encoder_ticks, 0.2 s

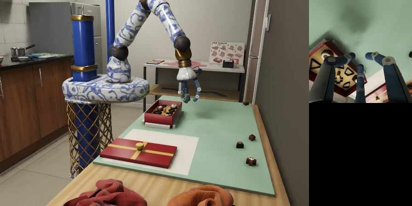R joints 11 31 -20 105 23 35 20, 515 -223 111, 21 -6 -98, 41 -90 14, 29, tips 0 -23 147, 19 11 147, -20 11 147. Torso joints 506. Base. Camera 670 -1344 424, -27 92 -29, 96 28 2
2177,2404,1819,3246,2305,2442,2272,29,0,-23,147,19,11,147,-20,11,147,506,0,0,2048

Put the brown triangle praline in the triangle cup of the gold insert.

2147,2420,1864,3208,2282,2449,2220,29,0,-22,147,20,11,147,-20,11,147,506,0,0,2048
